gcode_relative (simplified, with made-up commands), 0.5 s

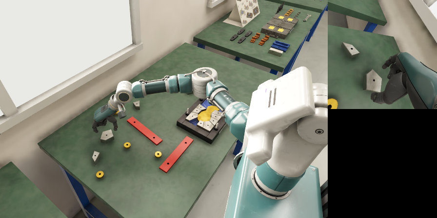R 665 -236 904, 0 -1 -100, 84 54 0, 45, tips 15 6 124, 15 88 125, 6 43 74, -10 40 66, -22 39 60. Base. Camera 177 309 1696, 26 -67 -69, -92 -38 2

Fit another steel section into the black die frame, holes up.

G91 G1 X-1.2 Y0.4 Z-13.7 A0.1 B-0.1 C0.1 S45.2
